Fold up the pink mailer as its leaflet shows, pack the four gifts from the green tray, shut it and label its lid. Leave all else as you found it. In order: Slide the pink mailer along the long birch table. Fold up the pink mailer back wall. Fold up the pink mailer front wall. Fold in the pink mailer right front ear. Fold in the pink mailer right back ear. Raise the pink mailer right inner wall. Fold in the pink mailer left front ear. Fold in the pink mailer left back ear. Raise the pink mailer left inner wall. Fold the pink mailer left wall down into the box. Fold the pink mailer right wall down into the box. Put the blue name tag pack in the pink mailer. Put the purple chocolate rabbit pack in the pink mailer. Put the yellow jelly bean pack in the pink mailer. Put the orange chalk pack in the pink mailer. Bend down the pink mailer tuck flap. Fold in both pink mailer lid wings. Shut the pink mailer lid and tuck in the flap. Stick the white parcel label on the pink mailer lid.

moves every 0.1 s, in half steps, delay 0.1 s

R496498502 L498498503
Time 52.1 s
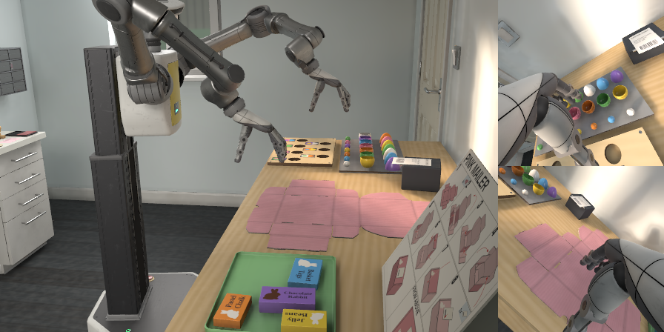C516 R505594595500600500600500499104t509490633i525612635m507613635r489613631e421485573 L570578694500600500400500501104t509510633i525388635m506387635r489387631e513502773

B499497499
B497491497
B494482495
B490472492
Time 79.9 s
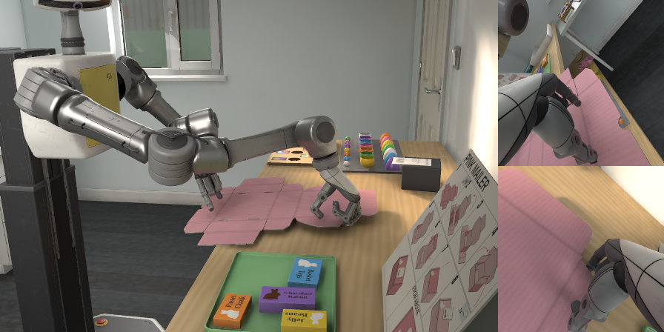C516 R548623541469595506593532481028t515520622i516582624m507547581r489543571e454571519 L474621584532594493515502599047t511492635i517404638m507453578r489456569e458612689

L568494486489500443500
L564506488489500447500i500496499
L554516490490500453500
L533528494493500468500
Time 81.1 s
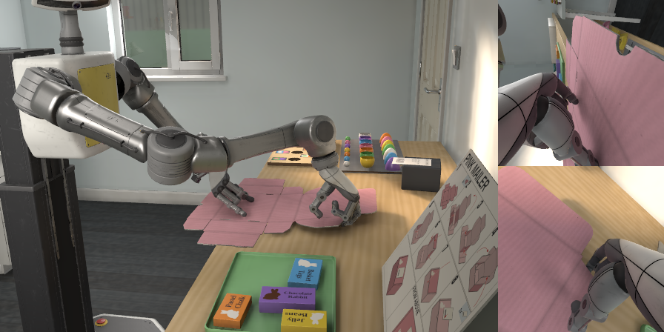C516 R548622541469595506593532481028t515520622i516582624m507547581r489543571e454571519 L494626580577562485518503598067t509506634i513394635m507453580r489456571e450618693

Lt501498500
Li505498500
Lt500497500i506498500
R502498501 Li507498500
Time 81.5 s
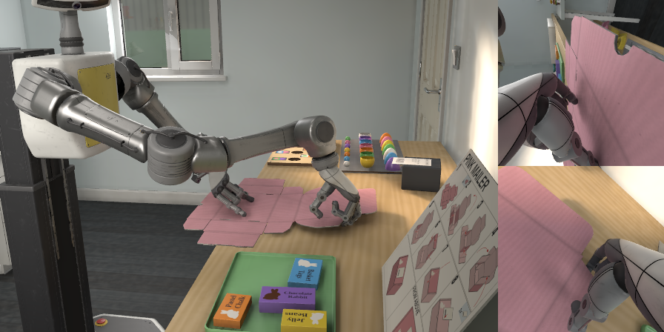C516 R548622541469595506593532481028t515520622i516582623m507547581r489543571e454571519 L494626580577562484518502598067t509507633i513393635m507453580r489456571e450618693

Lt500496501
Li508499501
Ri500500501
Lt501496501
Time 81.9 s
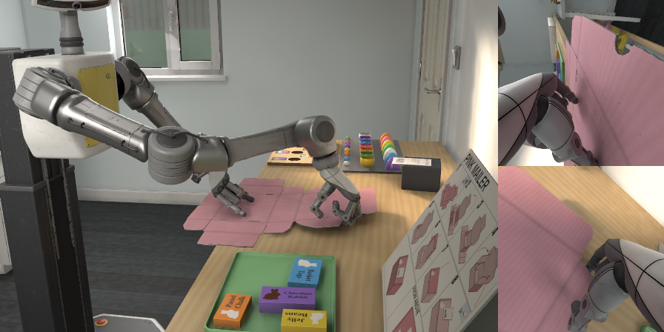C516 R548622541469595506593532481029t515520622i516582623m507547581r489543571e454571519 L494626580577562485517503598067t509506633i514393635m507453580r489456571e449618693

Ri500499500 Li508499500
R493490501501502498500
R481474496500502496500 Li509500500
R469452494504502493500 Lt501495501
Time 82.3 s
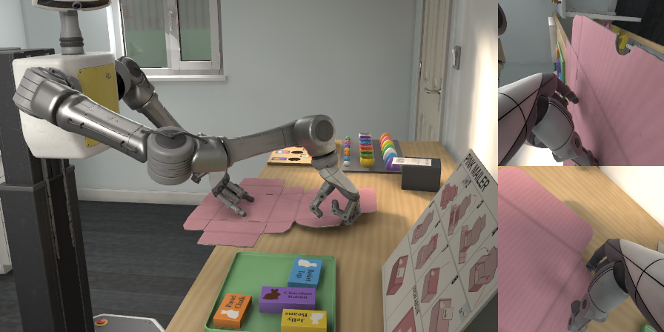C516 R547620541470595506593531481029t515520622i516582624m507547581r489543571e453572517 L494626580577562485517503599067t509506633i515392635m507453580r489456571e449618693

R461432496514504492500 Li509500501
R455420498524504491500
R453416498530502492500 Li509501502
R450422499533500491500i500498500
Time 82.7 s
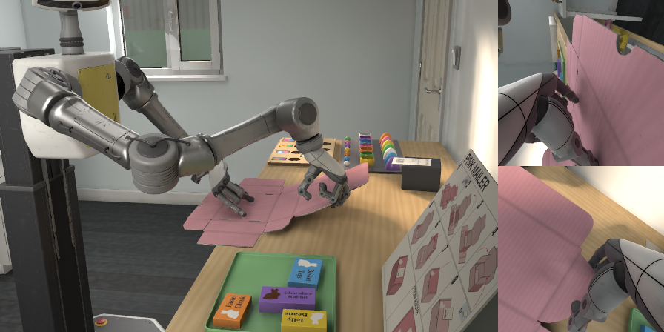C516 R538606541477595520595526482029t515520622i516583624m507547581r489543571e445573504 L494626580577562485517504599067t509506633i516392635m507453580r489456571e449618693

R443426502534500492500i500497500 Lt501495501
R434434504534498489500
R425440506533494487500i501496499e435520444
R418452506532490484500e424530447
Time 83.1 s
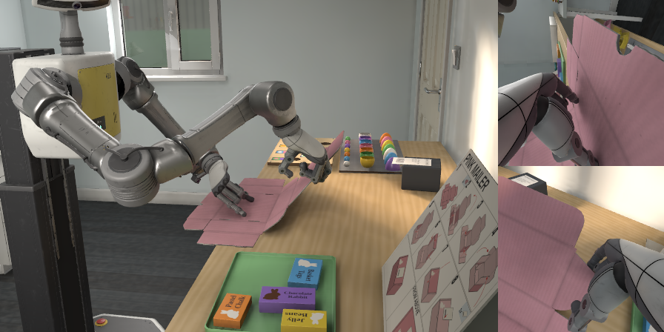C516 R528593542484591538597522488029t515520622i516584624m507547580r489543571e437575496 L494625580577562484517504599067t509506633i516392636m507453580r489456571e449618693

R415462507531488483500i501495498 Lt501494502
R412472509531486483500
R411482511531486483500i500495498 Li509501500
R407492514530484485500 Lt501494501
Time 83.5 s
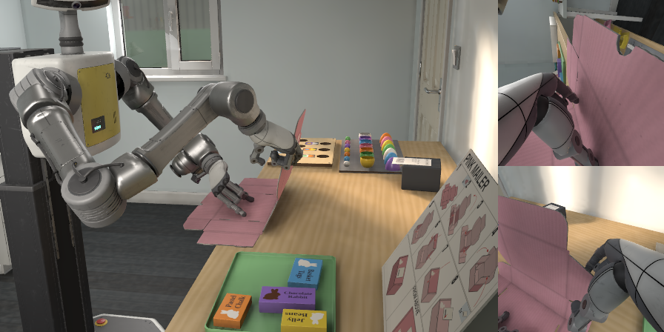C516 R509584545492582557600508501029t515520622i516583623m507547580r489543571e416585484 L494625580577562484517504599066t509506634i516393636m507453580r489456571e449618693

R405504513527482485500i500495499
R409512515520482481500m500501501
R410520516512482479500 Lt501493501
R412528517507480479500i500499500 Li509502502
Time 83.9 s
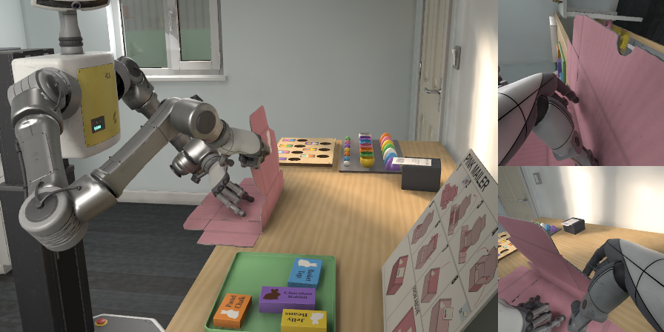C516 R490586548496575566599494513028t515520622i517580623m507547581r489543571e396594481 L494625580577562484517504599067t509506634i516392635m507453580r489456571e449618693

R415538516503480479500e407548509
R422548515501480478500e409546515
R428556514500480479500i499500500e411540518 Lt501493501
R437554513501482482500e421532517 Lt501492501
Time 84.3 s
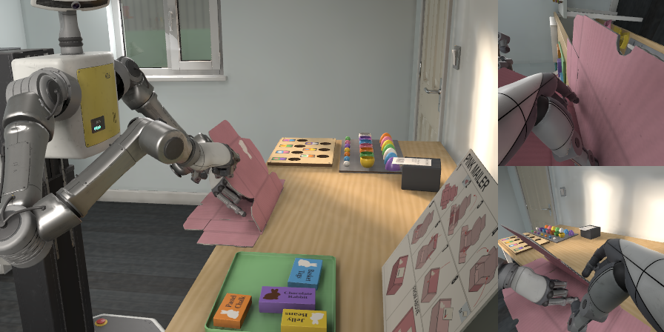C516 R474595551499575567594478526028t515520622i517580623m507548581r489543571e377603484 L494625580577562484517504598067t509506633i516392636m507453580r489456571e449618693

R453544510501486487500i500501500
R471530506500490491500 Li509502501
hold
hold
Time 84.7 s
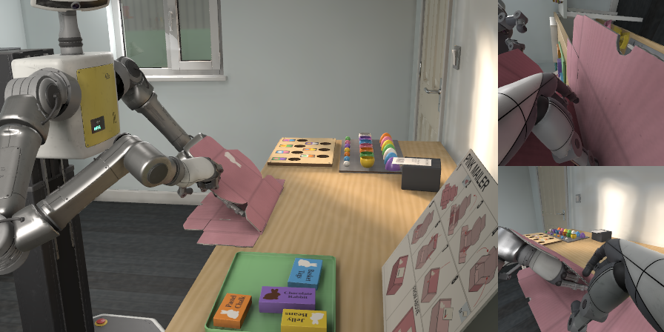C516 R467601552500574567590471532029t515520622i516582623m507548581r489543571e368607486 L494625580577562484517504598067t509506633i516392635m507453580r489456571e449618693

Ri500499501
Lt501491502
R507494499501502503500i500499501 Lt501494502i509500501
R522482498501506507500 L496524502t500497502i509497500
R544464495499512513500i500499500 Lt500498501i510496500
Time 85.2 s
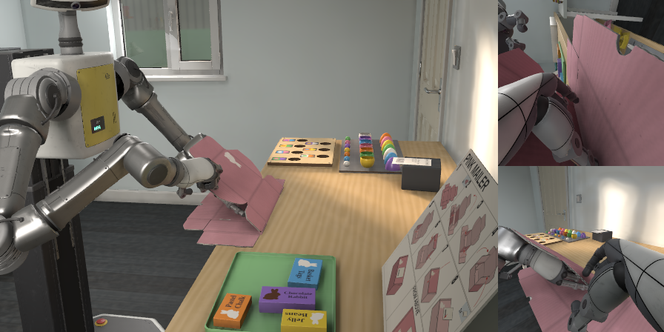C516 R467601552500574567590471532029t515520622i516582624m507548581r489543571e368606486 L494625580577562484517504598067t509506634i516392635m507453580r489456571e449618693

R565444491500516521500 Lt500499500i510495499
R583436488499520527500 Lt500500499i510494499
R597440484499524530500 Lt500501500
R607454483493524528500e621448498 Lt500501500i510493498
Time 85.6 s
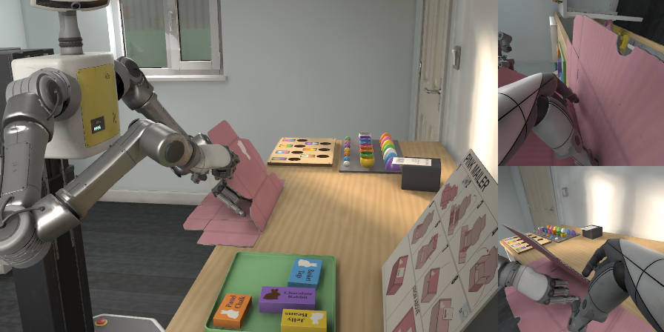C516 R482590549496574567597487521028t515520622i516581624m507548581r489543571e390597481 L494625580577562484517504598067t509506634i517392636m507453580r489456571e449618693

R613470484487524527500 Li510493498
R612484481480522523500 Li509493498
R603496473476520521500 Lt500501499i509492498
R589506461474518517500i500501500m500499500 Li509491497
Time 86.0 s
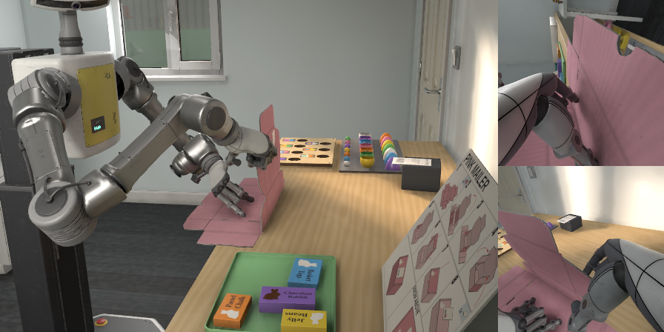C516 R502585546492578562600505507028t515520622i516581624m507548580r489543571e408588482 L494625580577562484517504598068t509506634i517391635m507453580r489456571e449618693

R573512445475514516500
R533514429481508510500
R480510417488502500500 Lt500499500i508493498
R448510429492490486500
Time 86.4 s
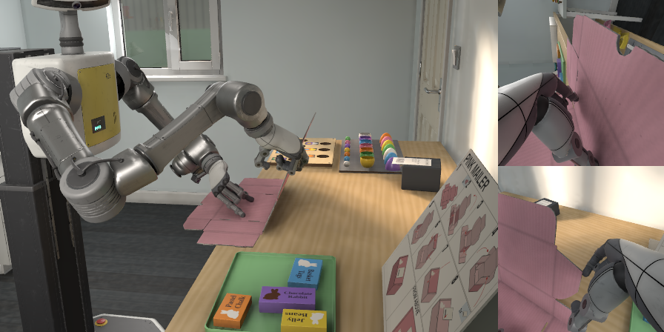C516 R515587533487586550599517496028t515520622i516582624m507547581r489543571e418578482 L494626580576563484517504598069t509506633i517389635m507453580r489456571e449618693

R447512460492478470500
R460516493491468460500 L496512502
R470518513490464457500 L498494503
R478516518492468461500 L499476502i507496499
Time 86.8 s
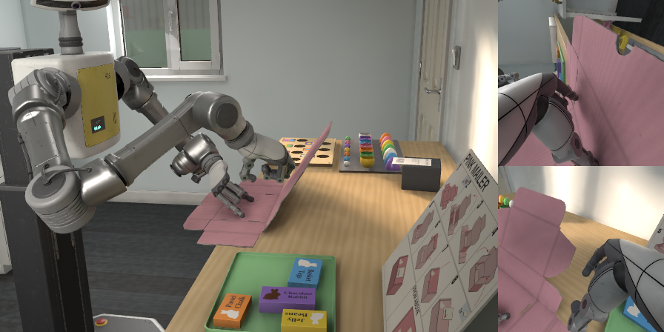C516 R506590525499590543599495512028t515520622i516582624m507547580r489543571e403584477 L494625580576563484517504598070t509506633i518385633m507453580r489456571e450618693

R481512517493474468500 L497458501t500501500i505498500
R484506512496482479500 L497460501t500504500i498502501
R492502507 L498476503i493505501
Lt500503500i493505501
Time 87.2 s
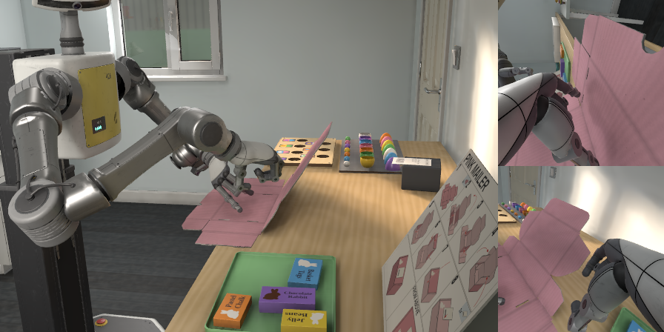C516 R503592527510591540593477529028t515520622i516582624m507547580r489543571e397588477 L494619580575564484517504598074t509509633i522384633m507453580r489456571e453615692

hold
hold
hold
hold
R496500502
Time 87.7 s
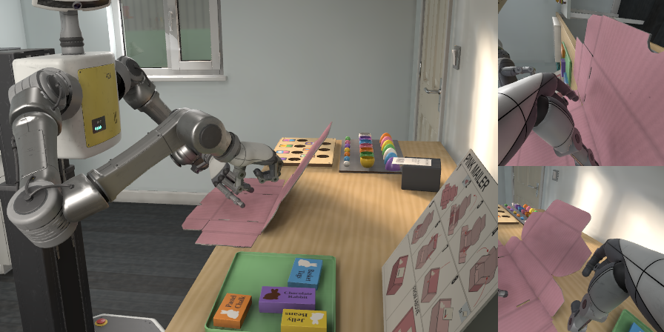C516 R504592527510591541593477529028t515520622i516582624m507547580r489543571e397588477 L494619580575564485517504599074t509510633i517388634m507453580r489456571e453615692

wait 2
R498498503
hold
B499500500
B490500500
B475499501
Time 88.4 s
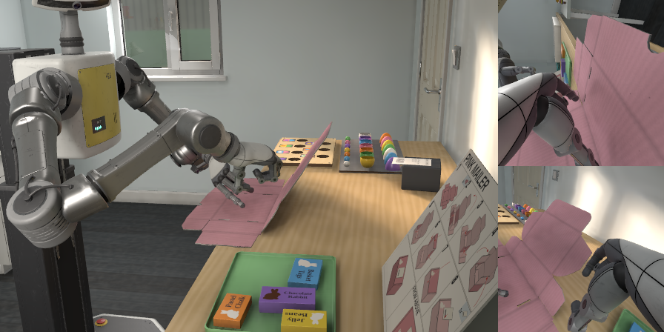C516 R503593527510591541593477529028t515520622i516582624m507547580r489543571e396588478 L494619580575564485517504599074t509510633i517388634m507453580r489456571e452615693

B460498501
B452497501
B453497501
B464498501
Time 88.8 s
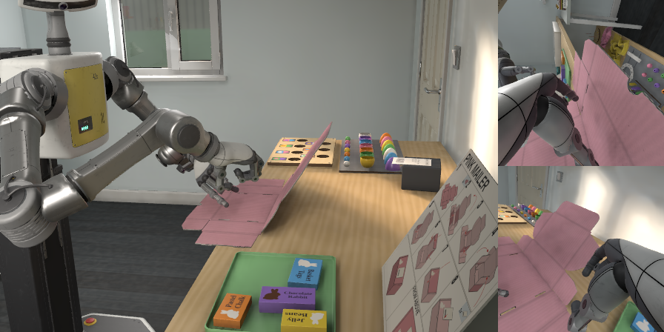C516 R486592530510591541593477529028t515520622i516582624m507547580r489543571e379588480 L477618583575564485516504599074t509510633i517388634m507453580r489456571e434615695

B481499500
hold
hold
hold
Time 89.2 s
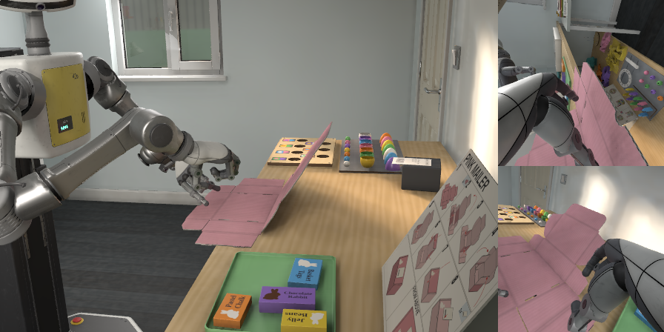C516 R480592532510591541593477529028t515520622i516582624m507547580r489543571e374588481 L471619584575564485516504599074t509510633i517388634m507453580r489456571e429615696

hold
hold
hold
hold
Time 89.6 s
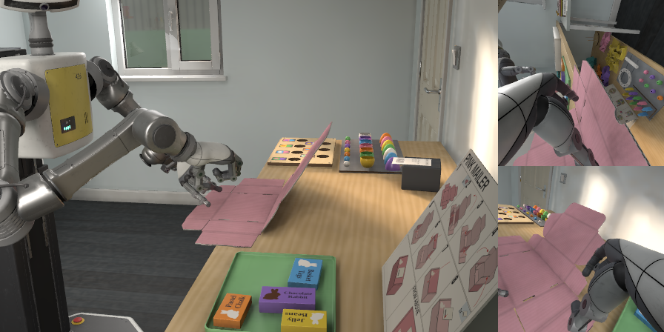C516 R480592531510591541593477529028t515520622i516582624m507547580r489543571e374588481 L471619584575564485516504599074t509510633i517388634m507453580r489456571e430615696

hold
hold
hold
R487502518499498495500 L513496510502500508500t500497501i499505502
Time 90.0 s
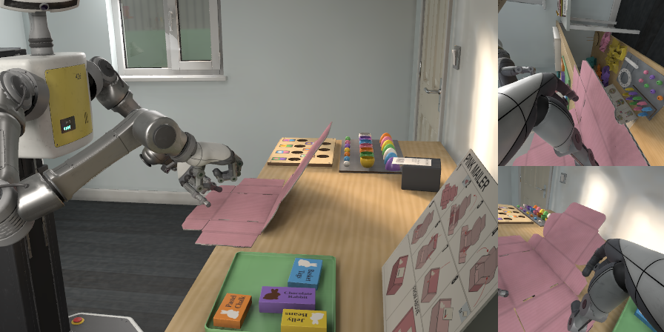C516 R480593531510591541593477529028t515520622i516582624m507547580r489543571e374588481 L471619584575564485516504599074t509510633i517388634m507453580r489456571e430615696

R476508537497496489500 L532494516505500519500t501495501
R461520565495496481500 L559492529508502534500i500504501
R449528586494494474500 L581490539510502547500t500499500i500502501
R441540604492494470500 L601486549511502557500t499495501i500508501m500500499r500500499
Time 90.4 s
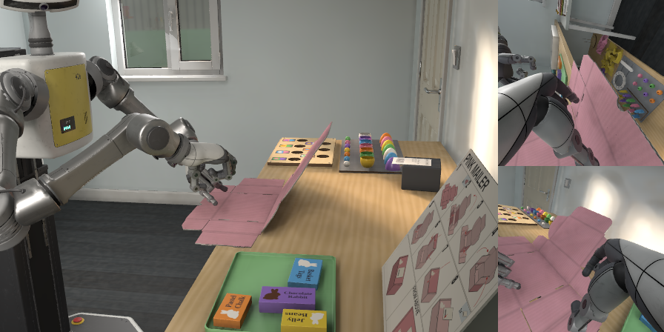C516 R475595540518591539590469532028t515520622i516582624m507547580r489543571e368596484 L479619588563577487516503599066t509505634i516393636m507453580r489456571e441603700

R438552609492496470500 L609484551513502563500t500500499i500500499m500500501r500501500
R441562607491498472500e441610591 L600488546512502560500t500496501i500502501m500500499r500500499
R445568600492500474500 L580494537511502550500t500502499i500495499m500500501r500500501
R449572598492502477500 L547516522505502531500
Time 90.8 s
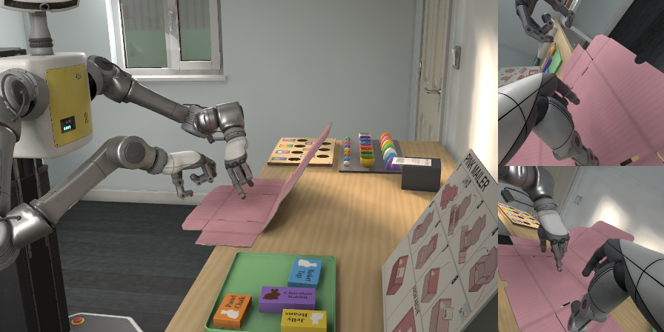C516 R464606561535587533581453536028t515520622i516582624m507547580r489543571e355617501 L499618597527596494517501599063t510503634i516395636m507453580r489457571e455582701

R452576597492504477500 L519534511501500514500
R462576591494504478500 L501542505
R478572579494504483500 L496534502
R505562556494502490500 L497528501
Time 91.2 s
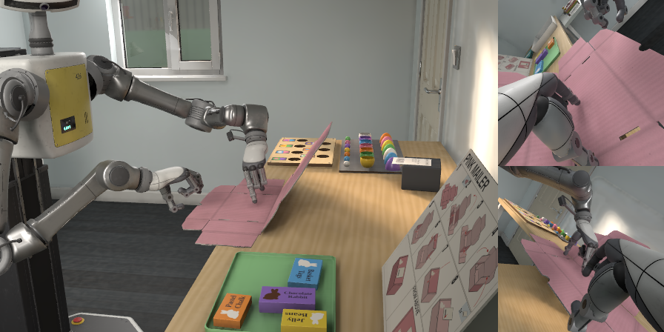C516 R456622579550582528574443537028t515520622i516582624m507547580r489543571e339632526 L503624600517598495517502599064t510505634i516397637m507453581r489457572e455583699

R530548533 L497530501t500498501i500494499
R545530519 L499532502t500492502i501499500m500500498r500500498
R548514516 Lt500487502i501505501m500500496r500500497
R545502514 Lt500482502i501511502r500500497
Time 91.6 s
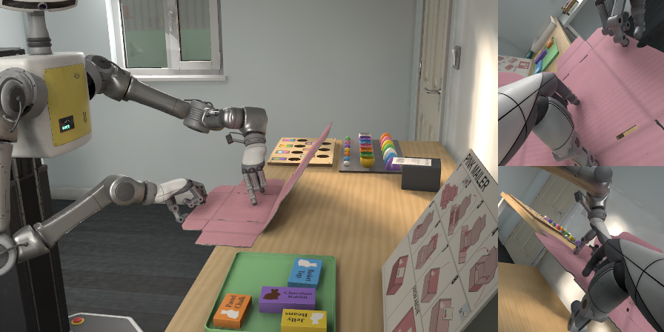C516 R460630586552581526572441537028t515520622i516582624m507547580r489543571e342634532 L503624599519598495517502598065t509506634i515396637m507453580r489457571e455583699

R537492512 Lt500482502m500500497r500500497
R519478506 Lt500482502i501510502m500500497r500500497
R505462503 Lt500483502m500500497r500500497
R501450498501502498500 Lt500481502i501512502m500500497r500500497
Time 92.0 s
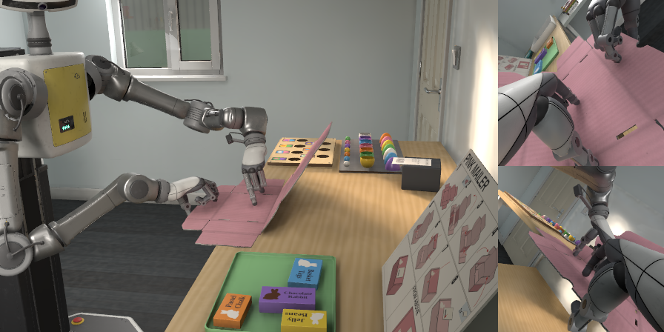C516 R467628589552581526572442537028t515520622i516582624m507547580r489543571e351634534 L503624599519598495517501598064t509505634i515396637m507453575r489456566e455583699

R506446497501506498500 Lt501477502i502516502m500500497r500499497
R517446494500510500500 Lt501475502i502517502m500500497r500499497
R526446492500512500500 L499532502t501476502m500500497r500499497
R534452489500514500500t501504499 Lt500479502i501514502m500500497r500499498
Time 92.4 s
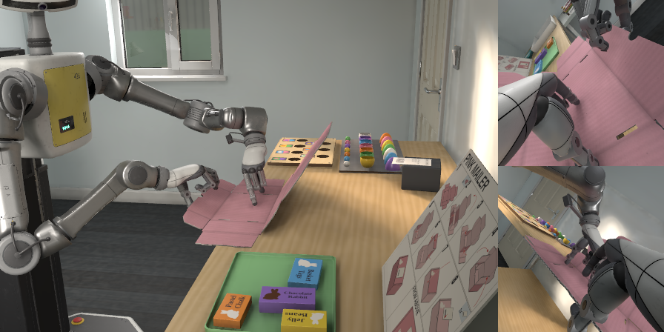C516 R470617588554581524573441534032t514516623i516582624m507547580r489543571e357635537 L503624599519598495517502598064t509505634i515396636m507453571r489455563e455583699

R541460489500514500500t501505499 Lt500482502i501511502m500499498
R547470486499516502500t501507499e557492514 Lt500485502i501509502m500499498r500498499
R552482486499516502500t501508498e555488497 Lt500486502i501507502m500499499
R555496485500516500500t502508498e545490502 Lt500487502
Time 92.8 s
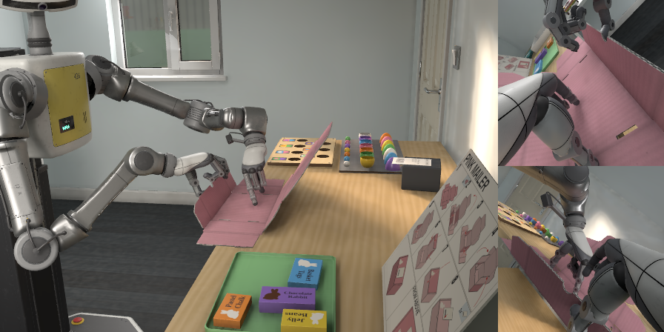C516 R478610585556581519577441525033t514515623i516582624m507547580r489543571e367634540 L503624599519598496517501599065t509505634i514397636m507452568r489454561e455583699

R552512486498514499500t502509498e533492503 Lt500481502i502512502
R546522487498514499500e524494498 Lt501476502i503516502
R536526489499512502500t501507499e520492489 Lt501474502i503517502
R515516490497506510500e524488479 Lt501474502
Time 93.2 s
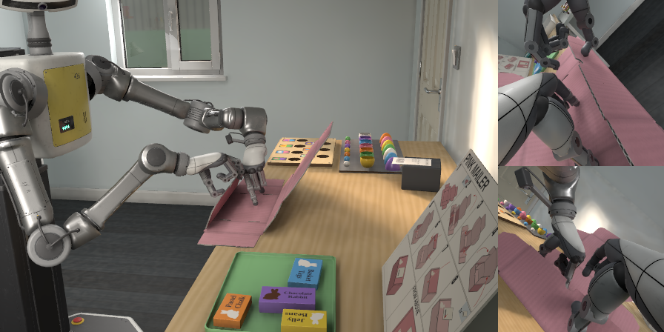C516 R488612582558581513579441517027t515521621i516582624m507547580r489543571e373632540 L503624599519598495517501599064t509506634i514400637m507452568r489453560e455583699

R494504490495500520500e530480467 Lt501475502
R474496485492490534500t500501501e547468446 Lt501475502
R460496477491480548500e556454426 Lt500476501
R446508469490464550500t500498502 Lt500476501
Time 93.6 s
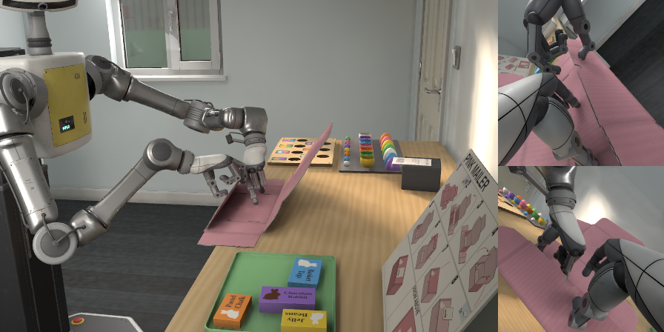C516 R486613581547588511586452519023t516525620i516582624m507547580r489543571e378629534 L503624599519598495517502599060t510504634i514403638m507452568r489453560e455583699

R438518460494450547500t499498502 Lt500476501
R435522452500442532500t500497501 Lt500478501i502511501
R438516446509442512500 Lt500479502i502509501
R451510444521448487500t500498500 Lt500480502i502508501
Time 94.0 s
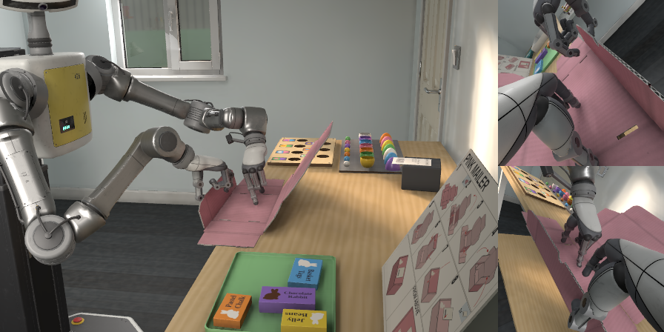C516 R472616572514598517583479552027t515522623i516582624m507547580r489543571e379616508 L503624599519598495517502599059t510503634i514403638m507452568r489453560e455583699

R464504442531456465500e393492441 Lt500482502i502506501
R473502443535464455500e395498458 Lt500482502
R477502448534468457500e415496472 Lt500481501i502508501
R484500459526476466500e447496484 Lt500480501i502509501
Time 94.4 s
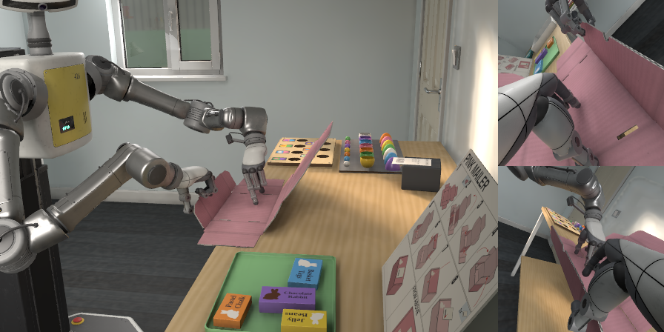C516 R466616563526589538560455566028t515520623i516582624m507547580r489543571e363615500 L503624599519598495517502599059t510503634i514403638m507452568r489453560e455583699

R491500472520484477500e471500495 Lt500479501
R496502486511492488500 Lt500480502
Lt500481502i502507501
Lt500481502
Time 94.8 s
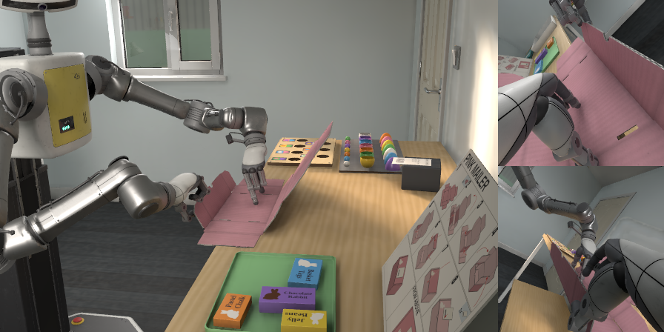C516 R464615557536576554541435564028t515520623i516582624m507547580r489543571e355615498 L503624599519598495517502598059t510504634i514404638m507452568r489453560e455583699

Lt500481502
Lt500480502i502508501
Lt500480501
R503502499 Lt500479501i502510501
Lt500478501
Lt500478501
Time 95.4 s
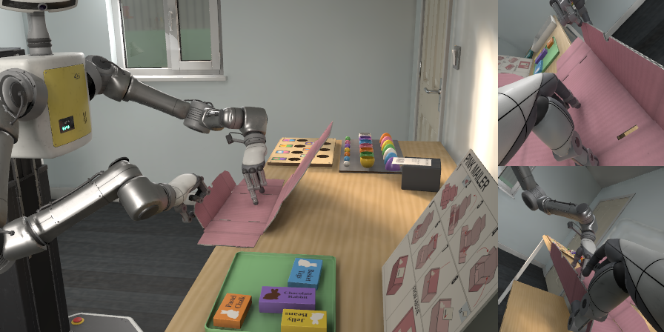C516 R464616557535577554541436564028t515520623i516582624m507547580r489543571e356615498 L503624599519598495517502598059t510503634i514404638m507452568r489453560e455583699

Lt500479502i502509501
Lt500480502i502508501
Lt500481502i502507501
R511498497 Lt500481502
R526492492500498500500 Lt500480501i502508501
R541486489500496500500 Lt500480501i502509501
R549482491 Lt500479501
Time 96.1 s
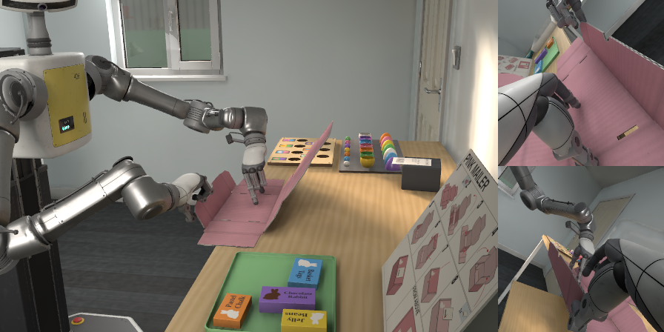C516 R468614556535576554540436565028t515520623i516582624m507547580r489543571e360613498 L503624599519598495517502598059t510503634i514404638m507452568r489453560e455583699

R556480499 Lt500479502
R557480509t500499499 Lt500480502i502508501
R553482524 Lt500481502i502507501
R544484536 Lt500481502
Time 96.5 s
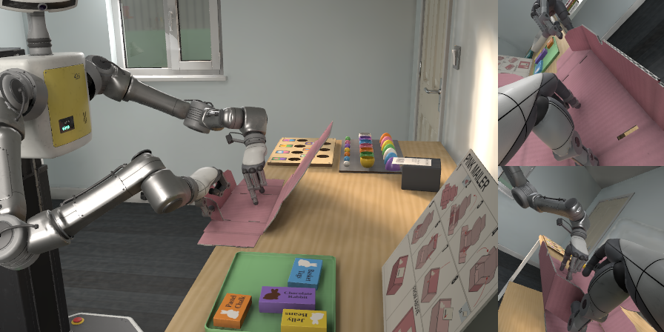C516 R478611556534576555540436565030t514519622i516582624m507547580r489543571e369611498 L503624599519598495517502598059t510503634i514404638m507452568r489453560e455583699

R532486548t500501500 Lt500480501i502508501
R521490556 Lt500479501i502509501
R509496561t500502500 Lt500479501
R498500561 Lt500479502
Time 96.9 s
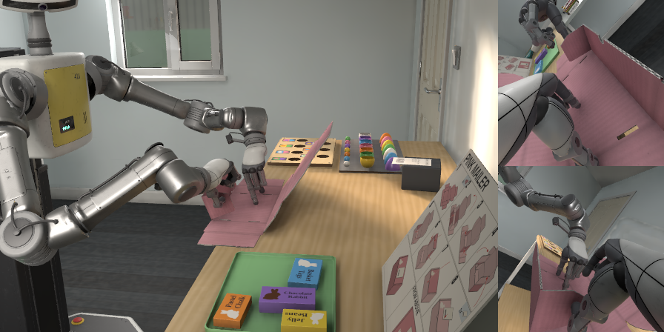C516 R484608568534577555540436565030t514518622i516582624m507547580r489543571e378612503 L503624599519598495517502598059t510503634i514404638m507452568r489453560e455583699

R489508556t500503500 Lt500480502i502508501
R484512548 Lt500481502i502507501
R487510534 Lt500481502
R493506517 Lt500480501i502508501
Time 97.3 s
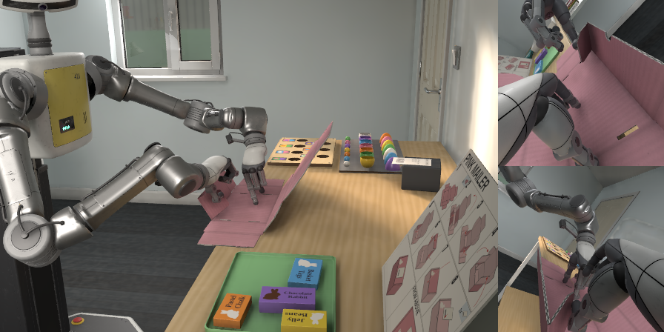C516 R481610577534577554540436565028t515520622i516582624m507547580r489543571e378615507 L503624599519598495517502598059t510503634i514404638m507452568r489453560e455583699

Lt500479501i502509501
Lt500479501i502510501
Lt500479502i502509501
Rt500499500 Lt500480502i502508501
R502500497 Lt500481502i502507501
R509494480 Lt500481501
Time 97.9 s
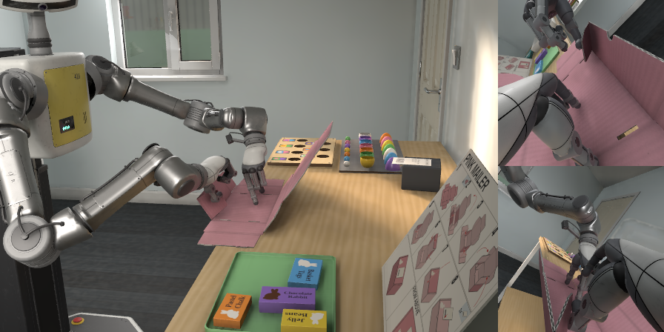C516 R480610578534576555540436565028t515521622i516582624m507547580r489543571e377615507 L503624599519598495517502598059t510503634i514404638m507452568r489453560e455583699

R514488460t500499500 Lt500480501i502509501
R513486434t500499500 Lt500479501
R505490415 Lt500480502
R504494396 Lt500481502i502507501
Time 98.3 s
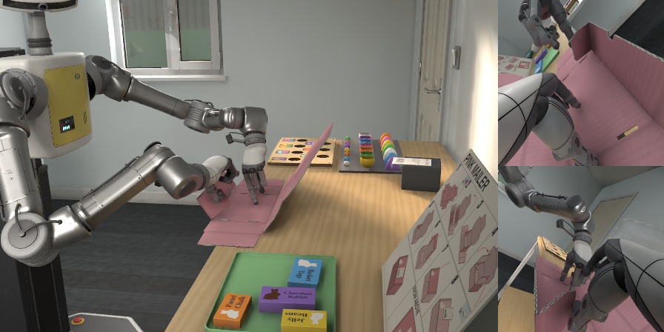C516 R482608570534576555540436565028t515520622i516582624m507547580r489543571e378612503 L503624599519598495517502598059t510503634i514404638m507452568r489453560e455583699

R509498388497498498500 Lt500482502i502506501
R521506399485488489500 Lt500482502i502507501
R533514418473476478500 Lt500480501i502508501
R544520440464464470500 Lt500479501i502509501
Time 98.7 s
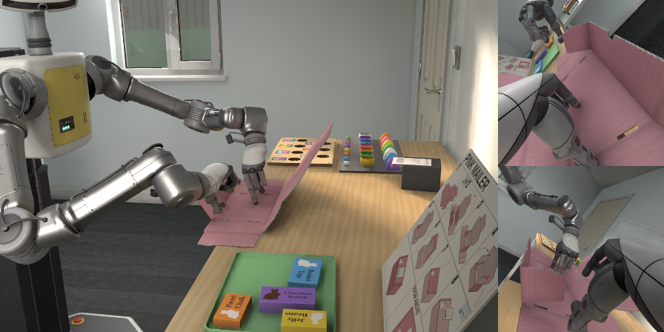C516 R484608549535577553536437568029t515520622i516582624m507547580r489543571e377606496 L503624599519598495517502598059t510503634i514404638m507452568r489453560e455583699

R551522455458460465500 Lt500478501i502510501
R556526467455458458500 Lt500479501i502509501
R562532476455458454500 Lt500480502i502508501
R569536491461462448500 Lt500481502i502507501
